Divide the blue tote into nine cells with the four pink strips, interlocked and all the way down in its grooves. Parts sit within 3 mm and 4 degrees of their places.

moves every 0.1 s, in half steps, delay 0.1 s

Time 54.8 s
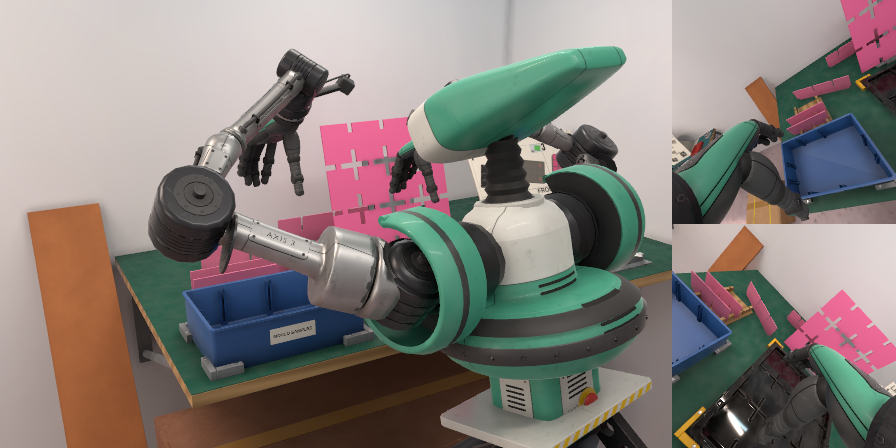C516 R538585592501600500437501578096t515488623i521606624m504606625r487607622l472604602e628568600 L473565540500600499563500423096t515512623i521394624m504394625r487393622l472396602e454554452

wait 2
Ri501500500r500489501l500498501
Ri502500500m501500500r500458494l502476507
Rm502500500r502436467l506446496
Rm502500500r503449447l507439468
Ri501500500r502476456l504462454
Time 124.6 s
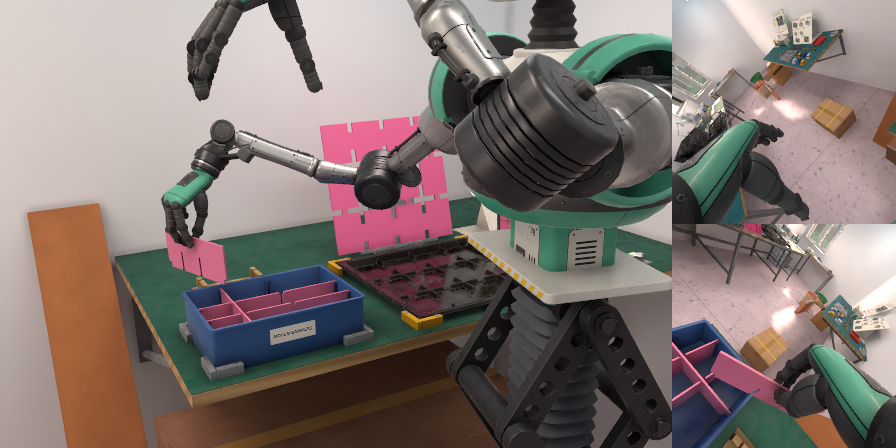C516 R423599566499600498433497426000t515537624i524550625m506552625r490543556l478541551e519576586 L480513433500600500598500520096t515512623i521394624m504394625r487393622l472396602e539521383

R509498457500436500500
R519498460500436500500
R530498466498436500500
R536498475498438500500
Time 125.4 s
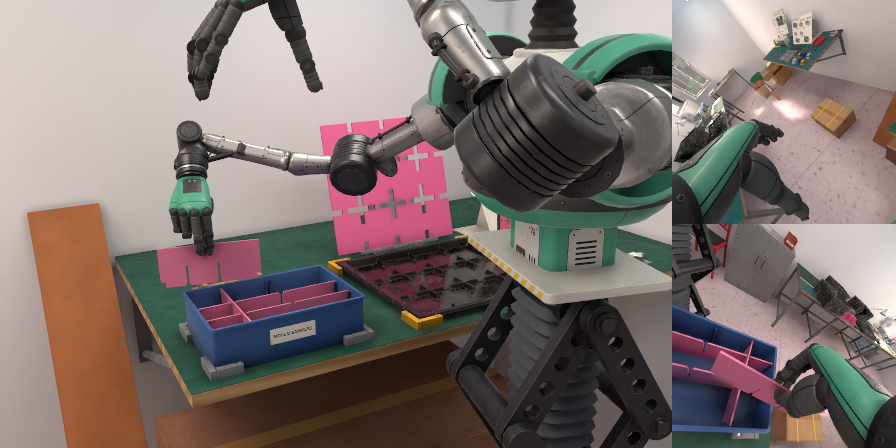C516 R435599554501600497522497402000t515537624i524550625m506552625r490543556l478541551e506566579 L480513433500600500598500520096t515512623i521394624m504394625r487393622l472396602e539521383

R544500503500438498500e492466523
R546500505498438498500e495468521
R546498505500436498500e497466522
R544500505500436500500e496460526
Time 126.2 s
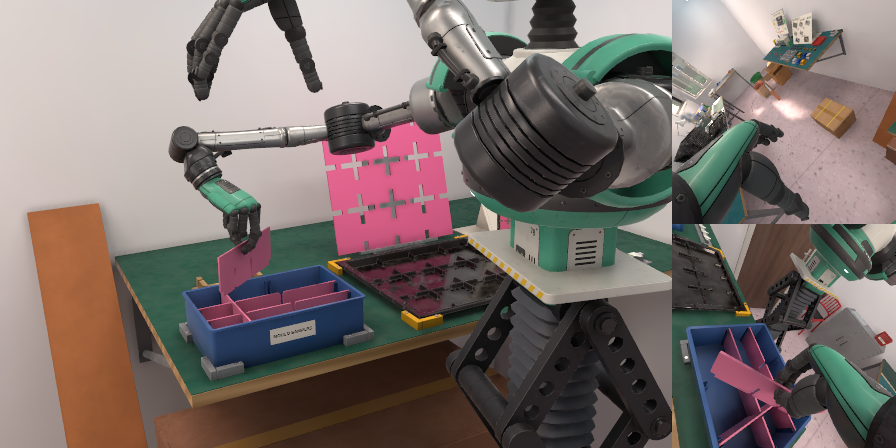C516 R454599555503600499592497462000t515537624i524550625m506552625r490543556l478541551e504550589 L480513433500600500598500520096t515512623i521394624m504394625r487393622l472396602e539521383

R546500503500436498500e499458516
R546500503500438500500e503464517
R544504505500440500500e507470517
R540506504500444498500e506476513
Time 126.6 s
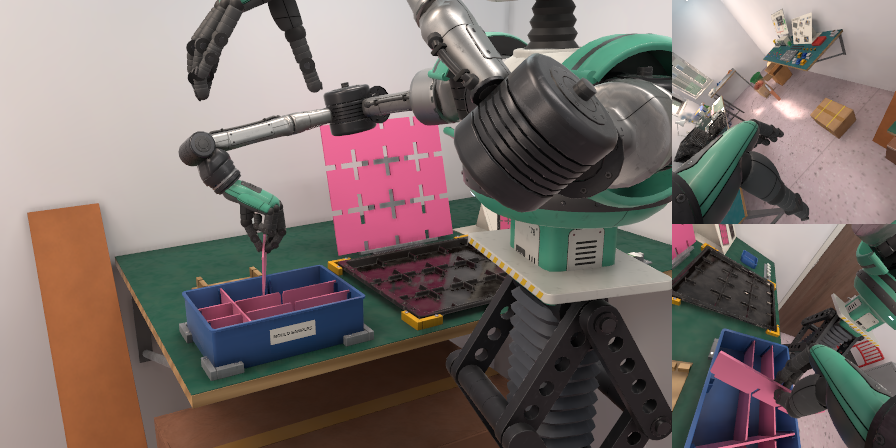C516 R464599556503600501600497508000t515537624i524550625m506552625r490543556l478541551e505541594 L480513433500600500598500520096t515512623i521394624m504394625r487393622l472396602e539521383

R534512503502454498500e501480506
R526518500502464498500e501486504
R516522501500476500500e498490500
R508522501500488500500
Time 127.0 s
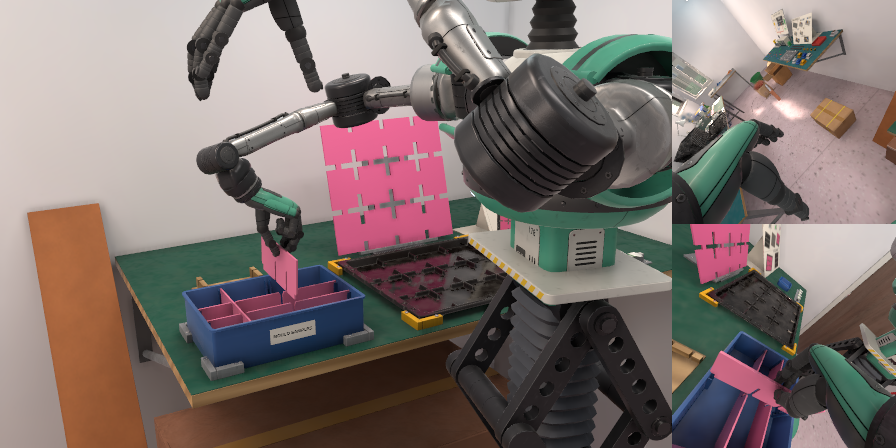C516 R471603557503600503592496539000t515537624i524550625m506552625r490543556l478541551e506537596 L480513433500600500598500520096t515512623i521394624m504394625r487393622l472396602e539521383

R504512501
hold
hold
hold
R500500500500502498500
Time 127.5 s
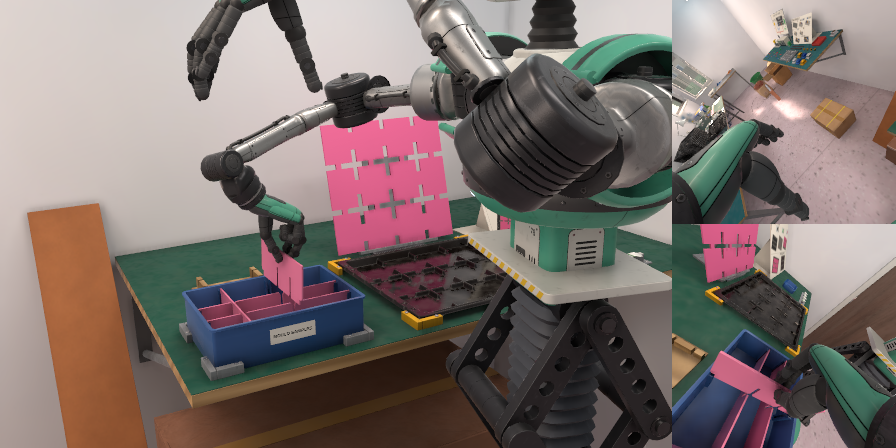C516 R471605557503600503591496542000t515537624i524550625m506552625r490543556l478541551e506536596 L480513433500600500598500520096t515512623i521394624m504394625r487393622l472396602e539521383

R502504500502502498500
R502506500504504499500
R502508500505504497500
R502506500
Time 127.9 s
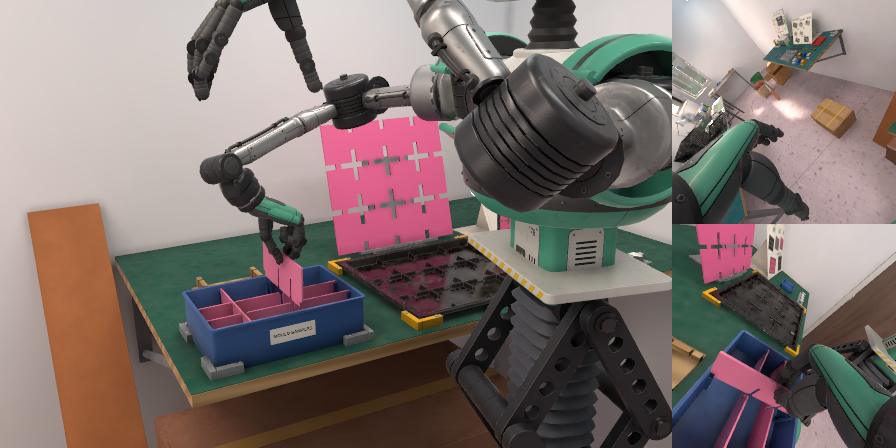C516 R472606557504600505591494540000t515537624i524550625m506552625r490543556l478541551e505537595 L480513433500600500598500520096t515512623i521394624m504394625r487393622l472396602e539521383

R502506500
R502508500502500500500
R500510500
R500510498502500502500
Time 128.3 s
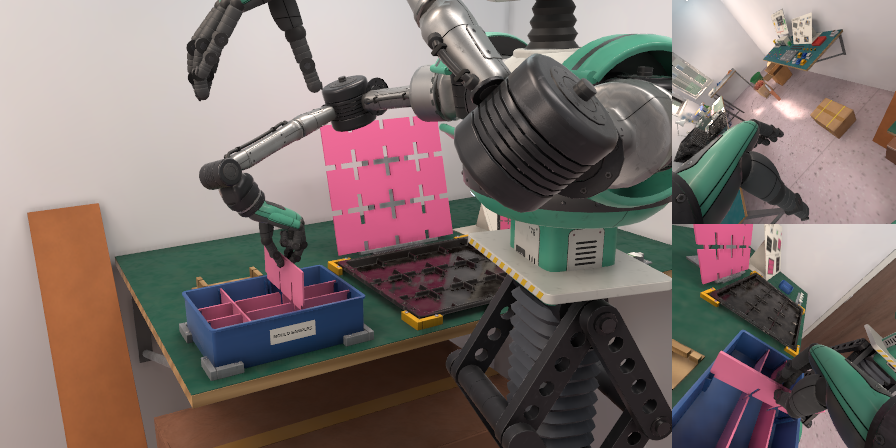C516 R472608557505600506592493540000t515537624i524550625m506552625r490543556l478541551e505538594 L480513433500600500598500520096t515512623i521394624m504394625r487393622l472396602e539521383

R500512498502500502500
R502512498
R502510498
R500510500496500497500
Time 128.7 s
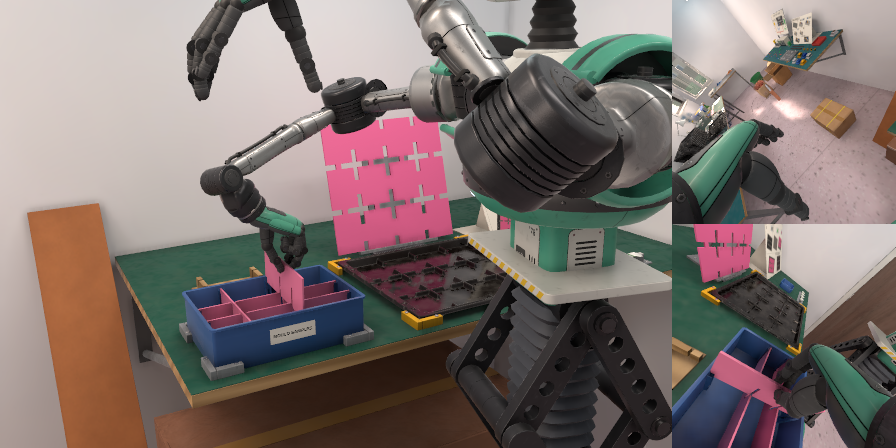C516 R472610557504600507592493539000t515537624i524550625m506552625r490543556l478541551e504539594 L480513433500600500598500520096t515512623i521394624m504394625r487393622l472396602e539521383

R500510502494500497500
R497510504494500497500
R497510506494500497500
hold
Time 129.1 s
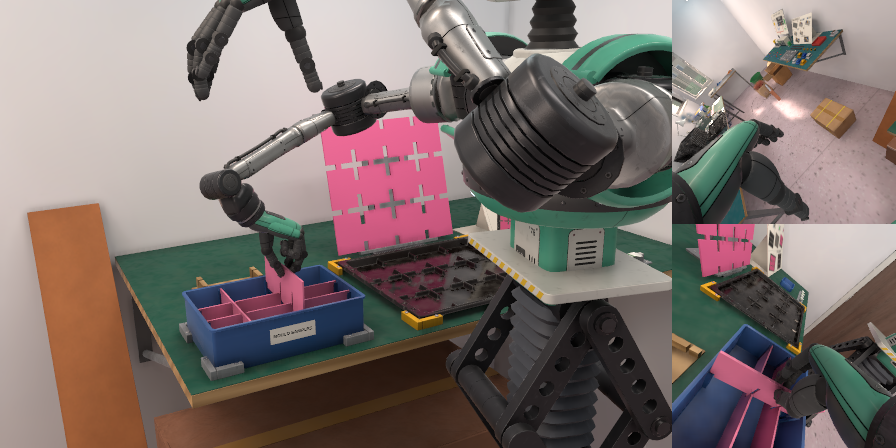C516 R472613557506600504591493540000t515537624i524550625m506552625r490543556l478541551e504540593 L480513433500600500598500520096t515512623i521394624m504394625r487393622l472396602e539521383

hold
Rt501512496i498492497
hold
R500502500
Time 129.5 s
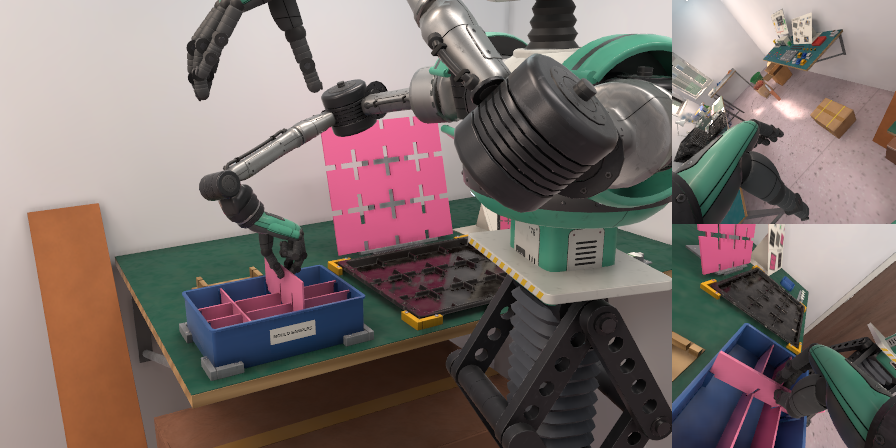C516 R472613557507600503591493540000t515537624i524550625m506552625r490543556l478541551e505540594 L480513433500600500598500520096t515512623i521394624m504394625r487393622l472396602e539521383

R500508500
R500514500498500500500
R500520500
R500522500
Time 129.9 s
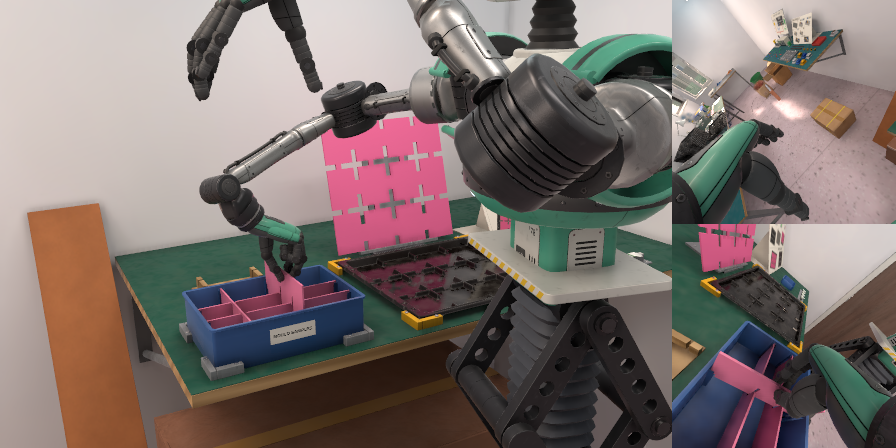C516 R472616557507600502592493540000t515537624i524550625m506551625r490543556l478541551e504541593 L480513433500600500598500520096t515512623i521394624m504394625r487393622l472396602e539521383

R500522500
R500522500
R500524500
R500528500
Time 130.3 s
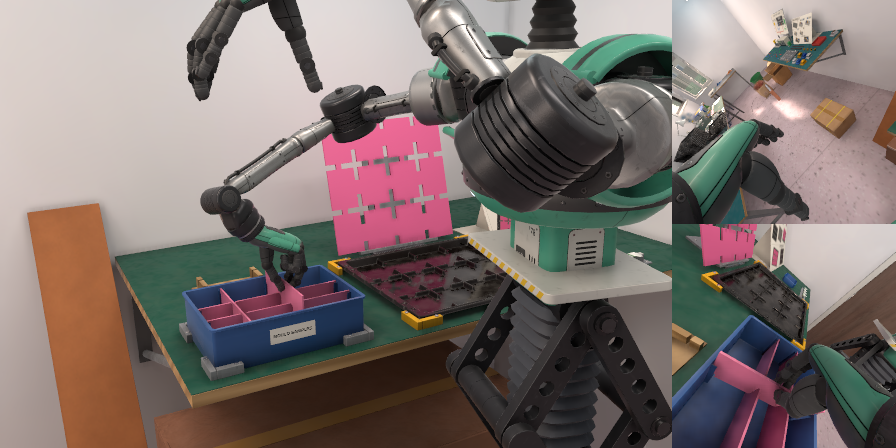C516 R472621557507600502592493540000t515537624i524550625m506551625r490543556l478541551e504543592 L480513433500600500598500520096t515512623i521394624m504394625r487393622l472396602e539521383

R500530500e495506491
R500528500e495506491
R500522500e497506493
R500516498
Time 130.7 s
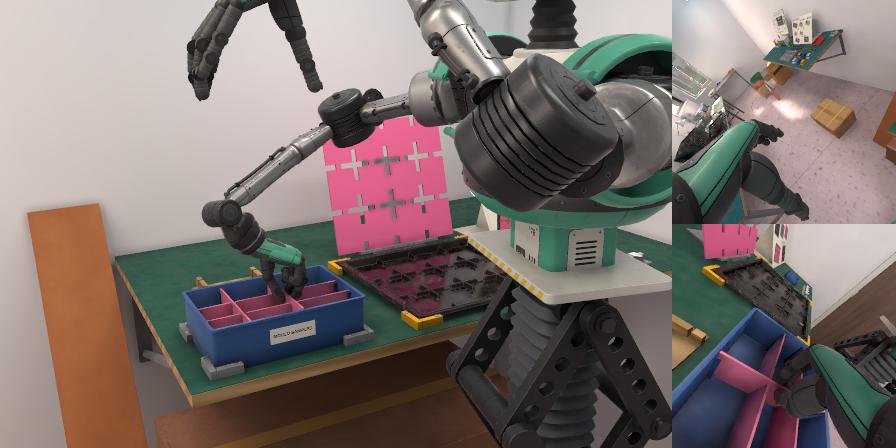C516 R472627557507600502592493540000t515537624i524550625m506551625r490543556l478541551e503545590 L480513433500600500598500520096t515512623i521394624m504394625r487393622l472396602e539521383

R500510498
R500508500
hold
hold
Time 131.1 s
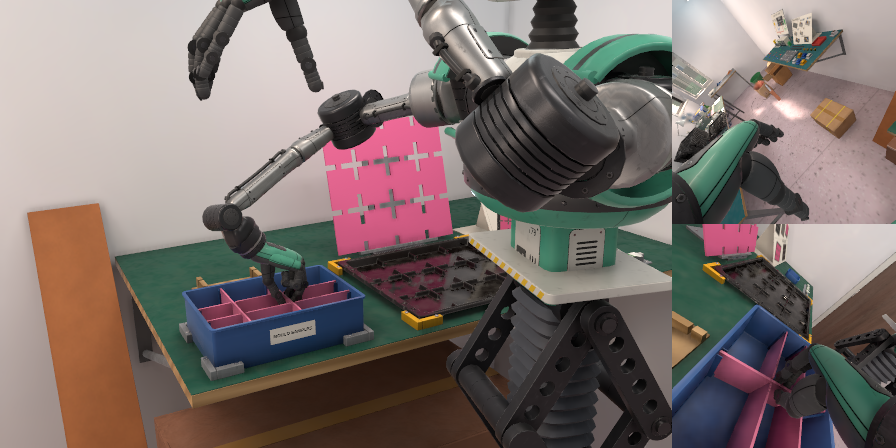C516 R472628557507600502592493540000t515537624i524550625m506551625r490543556l478541551e503545589 L481513433500600500598500520096t515512623i521394624m504394625r487393622l472396602e539521383

hold
R500502500t500506499i498496499m500497499
R500498500t500499500i500499500m500499500
R500496500i500501500m500501500
R500494500t500499500i501502500m500502500
R500488500t500499500i500503500m500503500
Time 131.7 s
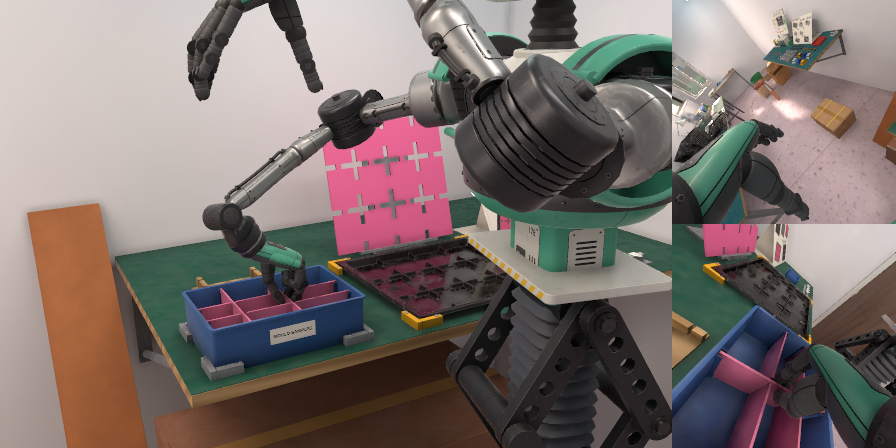C516 R472628557507600502592493540001t515535624i524550626m506552625r490543556l478541551e503545590 L480513433500600500598500520096t515512623i521394624m504394625r487393622l472396602e539521383

R500478500t500498500i500503500m500503500
R500460500t500491500i500512500m500511500r500500503l500499501
R504442503500502500500t500486500i500516500m500516500r500499504l501498505
R515428508500510500500t500482500i500518500m500519500r500498507l500499504
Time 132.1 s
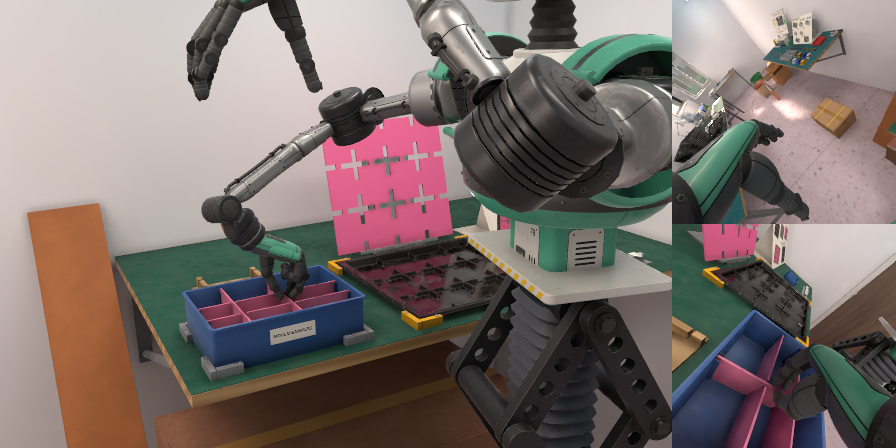C516 R472623557507600502591493540009t515532624i524555625m506557625r490543556l478541551e504543591 L480513433500600500598500520096t515512623i521394624m504394625r487393622l472396602e539521383

R528422517500520500500t500481500i499520500m500519500l500499503
R539432524500528500500t500485500i499517500m500515500r500501503l500500502
R548448528500534498500t500492500r500500502
R550460530500536498500t501499500r500500502l501500502
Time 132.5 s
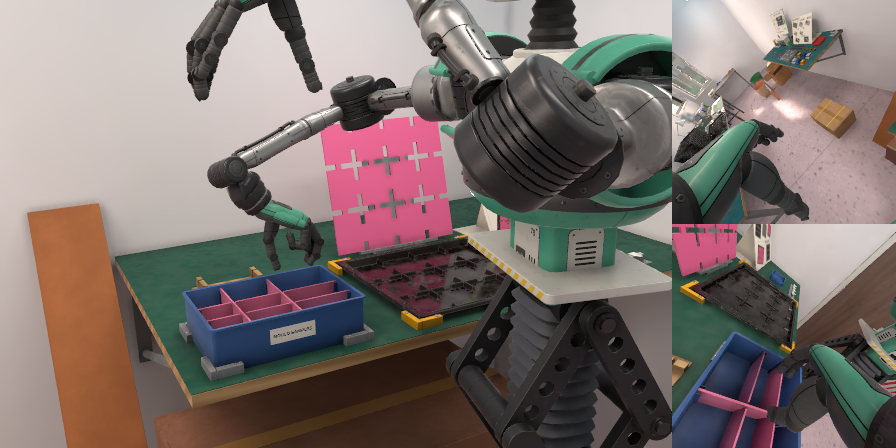C516 R477607561506600501596494528054t514511624i524580626m506580625r490541563l478540556e510538600 L480513433500600500598500520096t515512623i521394624m504394625r487393622l472396602e539521383

R548466530500536498500
R550472530500536498500r500500502l501500502
R550474528500534498500r500499501
R548476528500532500500
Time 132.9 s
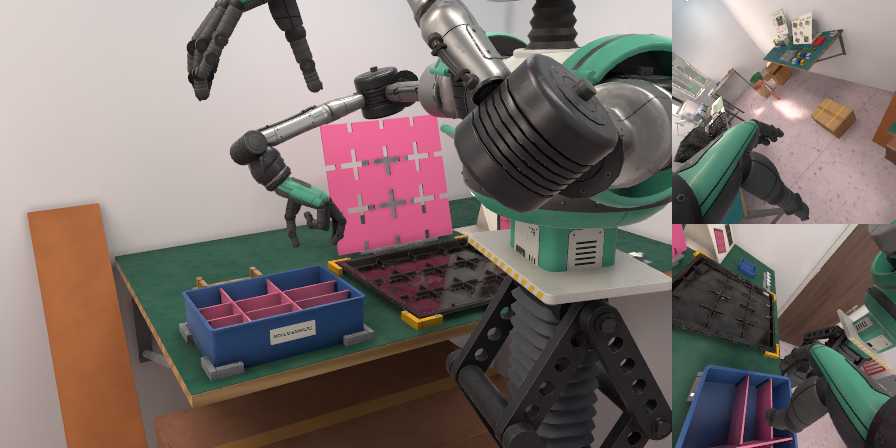C516 R488600567507600499600493501060t515509624i523584625m506584625r490541565l479539558e523534611 L480513433500600500598500520096t515512623i521394624m504394625r487393622l472396602e539521383

R543478525498532500500l500500501
R535480522498526498500
R529484519500520498500
R520490511500514500500
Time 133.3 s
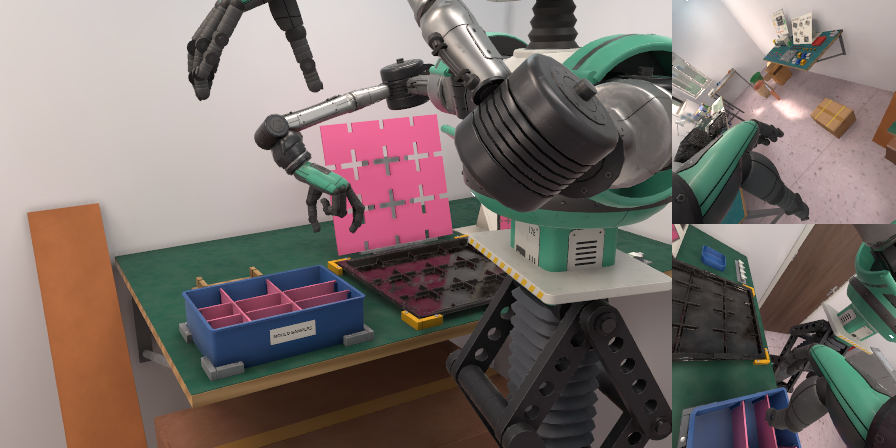C516 R497595572506600497597493479060t515510624i523584625m506584625r490540566l479539559e536531618 L481513433500600500598500520096t515512623i521394624m504394625r487393622l472396602e539521383

R513494506500510500500
hold
hold
hold
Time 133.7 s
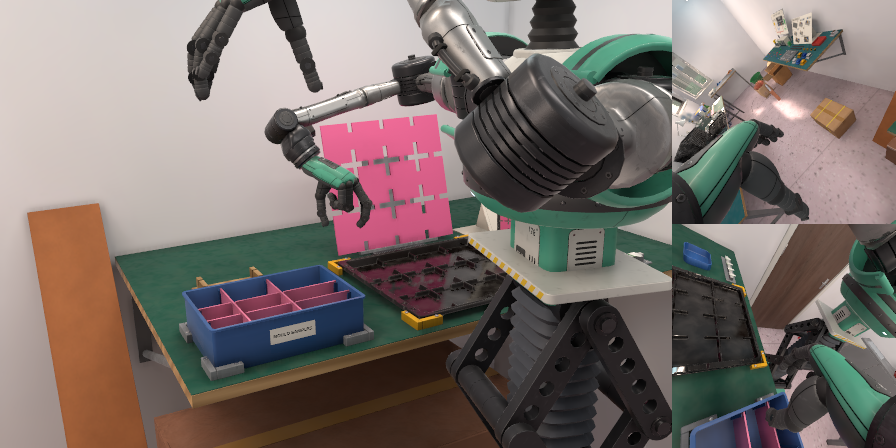C516 R500593574506600497595493471060t515510624i523584625m506584625r490540566l478539559e541530619 L480513433500600500598500520096t515512623i521394624m504394625r487393622l472396602e539521383

hold
hold
hold
hold
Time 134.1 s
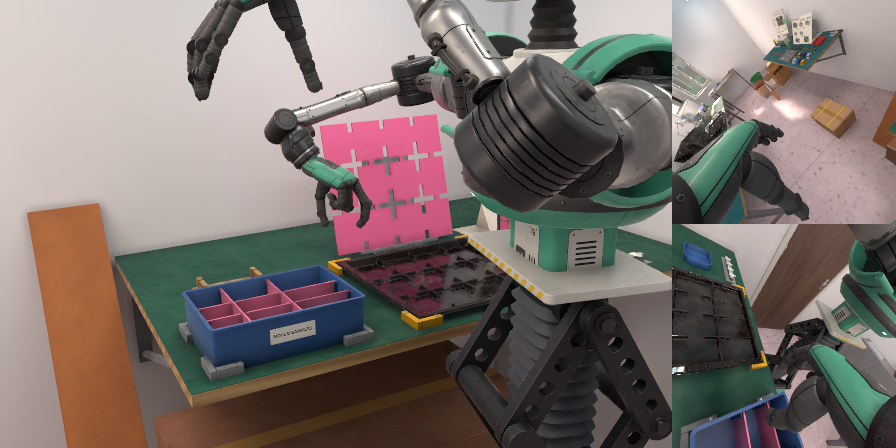C516 R500593574506600497595493471060t515510624i523584625m506584625r490540566l478539559e541530619 L480513433500600500598500520096t515512623i521394624m504394625r487393622l472396602e539521383

hold
hold
hold
hold
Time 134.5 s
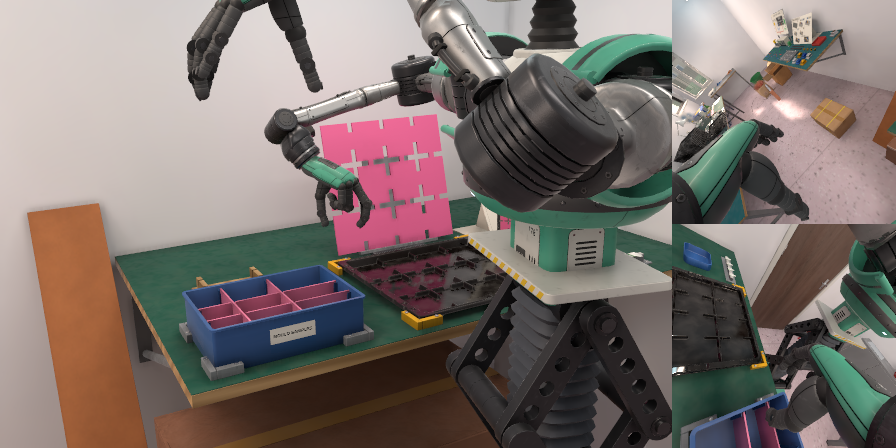C516 R500593574506600497595493471060t515510624i523584625m506584625r490540566l478539559e541530619 L480513433500600500598500520096t515512623i521394624m504394625r487393622l472396602e539521383

done
